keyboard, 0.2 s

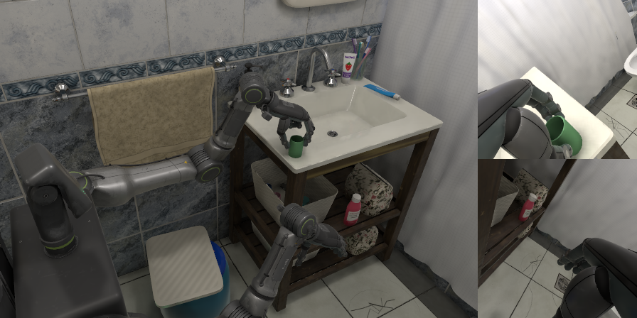R 269 971 818, 0 100 0, 89 0 46, 114, tips 18 -13 147, 25 124 148, 5 125 149, -15 125 145, -33 123 122. L 201 699 1048, 17 99 4, -96 17 -21, 37, tips 18 -28 148, 28 -83 149, 8 -83 149, -11 -48 71, -25 -47 64. Camera 1558, 1 59 81, 100 -2 0

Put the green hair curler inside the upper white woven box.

L> x15 ring 0 0 -2 little 0 -1 -2
